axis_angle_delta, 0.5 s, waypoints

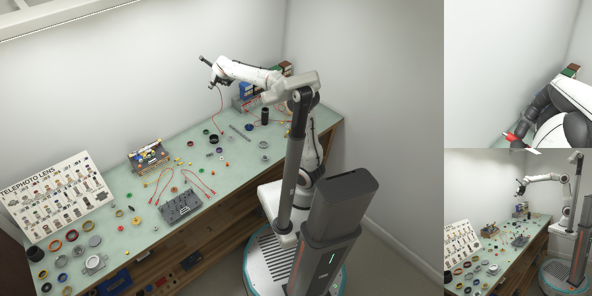R 692 250 1206, 34 38 -86, 71 -71 -3, 0, tips 24 53 154, 26 78 157, 9 63 90, -14 61 81, -31 59 73. Base. Camera -634 518 2110, 68 -15 -72, -28 -96 -7

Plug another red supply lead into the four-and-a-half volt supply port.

position: 4.9 -13.3 0.7; rotation: 0.19 -0.05 -0.98 10.7; thumb: 0.2 1.0 -0.5; index: 0.2 -0.9 -0.5; middle: 0.0 0.1 -0.2; ring: -0.1 0.0 -0.2; little: 0.0 0.0 0.0
base: 0.0 0.0 0.0
